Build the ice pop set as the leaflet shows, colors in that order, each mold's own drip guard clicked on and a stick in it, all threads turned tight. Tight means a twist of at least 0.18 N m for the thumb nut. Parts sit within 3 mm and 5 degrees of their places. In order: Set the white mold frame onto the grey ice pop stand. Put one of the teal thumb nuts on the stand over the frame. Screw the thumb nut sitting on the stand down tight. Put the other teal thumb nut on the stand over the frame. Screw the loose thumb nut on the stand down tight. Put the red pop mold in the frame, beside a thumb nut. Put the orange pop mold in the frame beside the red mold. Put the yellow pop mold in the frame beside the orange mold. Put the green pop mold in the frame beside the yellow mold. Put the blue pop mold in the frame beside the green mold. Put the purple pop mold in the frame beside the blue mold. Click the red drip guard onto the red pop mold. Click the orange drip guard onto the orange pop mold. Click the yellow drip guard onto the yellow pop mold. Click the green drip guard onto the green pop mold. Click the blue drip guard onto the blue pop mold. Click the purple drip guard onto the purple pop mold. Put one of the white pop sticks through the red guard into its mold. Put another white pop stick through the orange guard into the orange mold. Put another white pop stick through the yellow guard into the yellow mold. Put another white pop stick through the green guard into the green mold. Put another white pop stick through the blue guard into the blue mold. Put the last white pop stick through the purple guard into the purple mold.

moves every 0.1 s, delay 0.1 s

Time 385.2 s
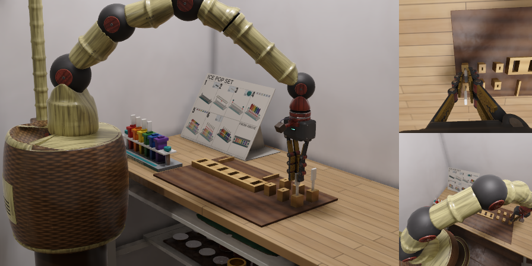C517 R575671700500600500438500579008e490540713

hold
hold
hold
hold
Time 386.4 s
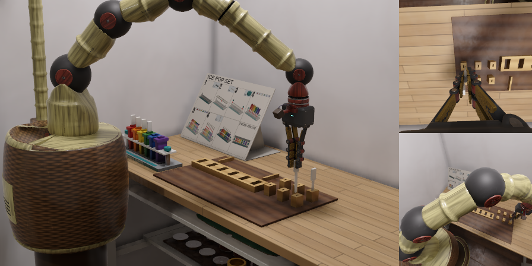C517 R572659702500600500438500579007e484531715

R465485532
R461487537500501500500
R458489538
R457490539
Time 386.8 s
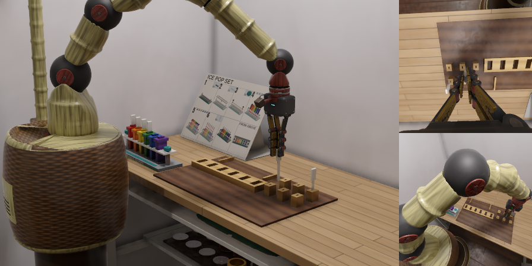C517 R557654716501600500439501579007e473520723

R457490540
R456491541
R456490541
R455491541
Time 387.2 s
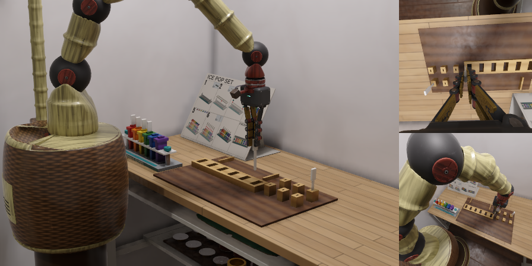C517 R540651733501600500439501579007e461510730

R456490540
R456490540
R456490540501501501500
R457491541
